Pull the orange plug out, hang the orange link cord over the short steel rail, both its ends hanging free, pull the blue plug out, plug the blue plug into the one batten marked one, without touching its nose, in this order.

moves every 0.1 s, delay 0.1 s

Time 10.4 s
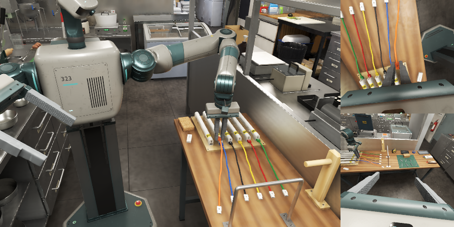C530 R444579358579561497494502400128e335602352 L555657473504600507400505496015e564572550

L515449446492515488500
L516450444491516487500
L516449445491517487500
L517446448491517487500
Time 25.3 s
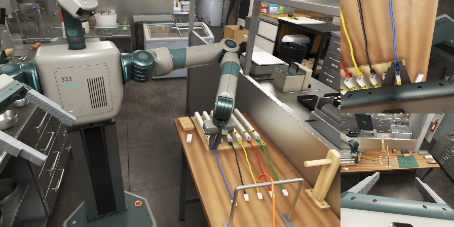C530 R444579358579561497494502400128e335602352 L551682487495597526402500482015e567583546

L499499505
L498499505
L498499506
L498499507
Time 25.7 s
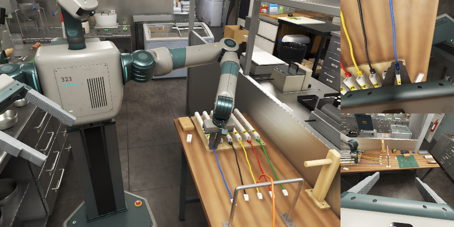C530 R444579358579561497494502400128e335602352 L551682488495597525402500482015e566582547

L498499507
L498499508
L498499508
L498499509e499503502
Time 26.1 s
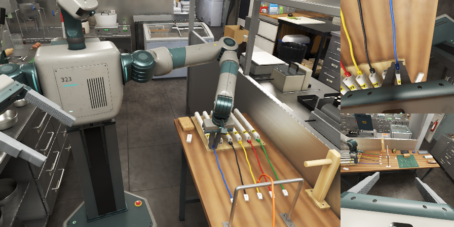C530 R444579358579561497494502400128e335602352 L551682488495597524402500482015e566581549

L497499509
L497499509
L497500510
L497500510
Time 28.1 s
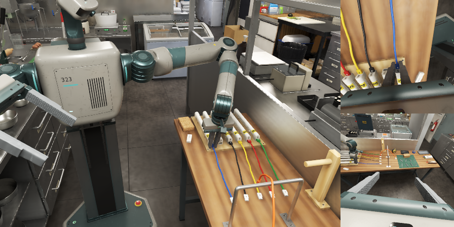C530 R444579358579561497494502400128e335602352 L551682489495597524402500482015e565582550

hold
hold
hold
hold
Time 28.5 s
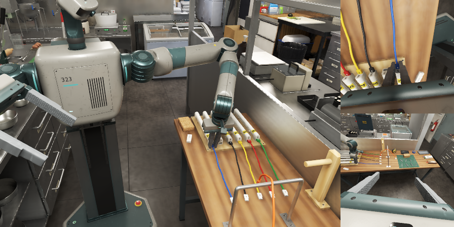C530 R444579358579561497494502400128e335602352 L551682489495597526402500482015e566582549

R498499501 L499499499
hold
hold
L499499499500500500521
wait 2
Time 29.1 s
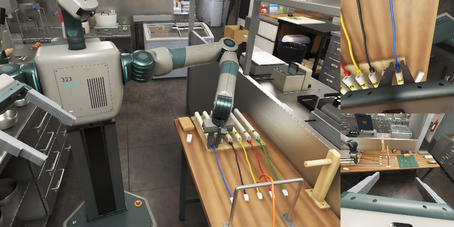C530 R444579358579561497494502400128e335602352 L551682489495596526402500482036e566582548

hold
hold
R498499501
hold
L499499500
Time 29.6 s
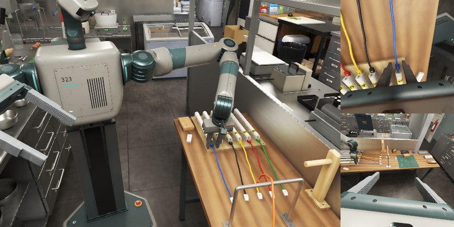C530 R444579358579561497494502400128e335602352 L551682489495596526402500482036e566582548

hold
hold
L499492499
L499484497499500500500
L500472493498500499500
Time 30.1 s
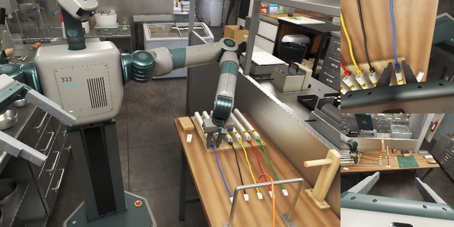C530 R444579358579561497494502400128e335602352 L551681489495596526402500482036e566582548

L501464488495500499500
L502455478489500498500
L504449468483500497500
L505446462480500496500
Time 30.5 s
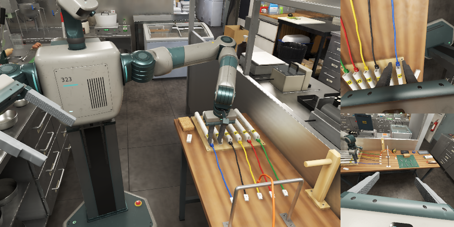C530 R444579358579561497494502400128e335602352 L552669484497598518402500482036e564580552

L506447461479500496500e490500517
R499499501 L505456468482500497500
L503468476487500498500
L501482487492500499500
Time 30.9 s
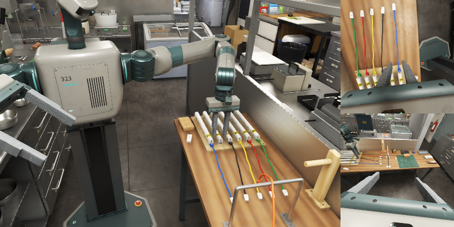C530 R444579358579561497494502400128e335601352 L554653472501600496402501482036e560579558

hold
hold
hold
hold
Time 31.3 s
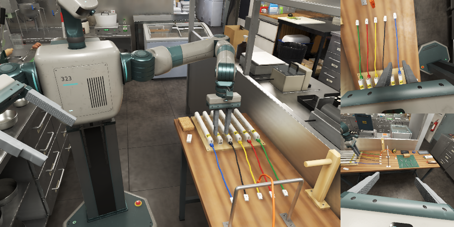C530 R444579358579561497494502400128e335601352 L555650469502600491402500482036e559579560

hold
hold
hold
hold
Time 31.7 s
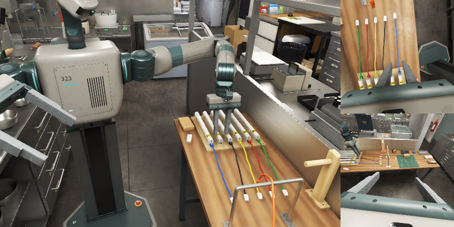C530 R444579358579561497494502400128e335601352 L555650469502600491402500482036e559579560

hold
hold
hold
hold
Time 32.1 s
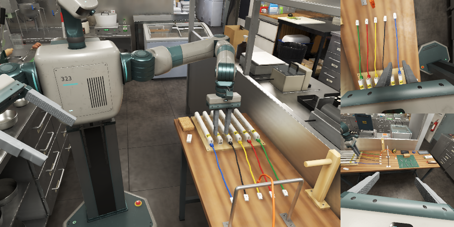C530 R444579358579561497494502400128e335601352 L555650469502600491402500482036e559579560

done
